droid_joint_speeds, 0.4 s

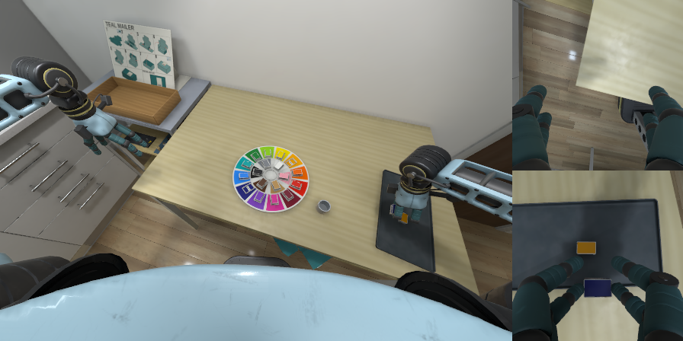R joints 68 87 -92 120 -116 91 61, 320 -454 86, -17 -39 -91, -91 41 0, 30, tips 19 -24 131, 19 23 131, -19 25 131, -19 -24 131. L joints 107 81 -108 98 -88 88 -73, 439 443 195, 0 0 -100, 0 -100 0, 112, tips 19 66 131, 19 -66 131, -19 -66 131, -19 66 131. Torso joints 679. Base. Camera 121 4 611, 52 3 -85, 5 -100 0

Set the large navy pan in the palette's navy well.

[0.32, -0.66, -0.27, 0.01, 0.29, 0.23, 0.83, 0.72, 0.000, 0.000, 0.000, 0.000, 0.000, 0.000, 0.000, -0.003, -0.001, 0.000, 0.003, -0.001, 0.00, 0.00, 0.00, 0.00, 0.00, 0.00, 0.00, 0.00, 0.000, 0.000, 0.000, 0.000, 0.000, 0.000, 0.000, 0.000, 0.000, 0.000, 0.000, 0.000, 0.000, 0.000, 0.000, 0.000]
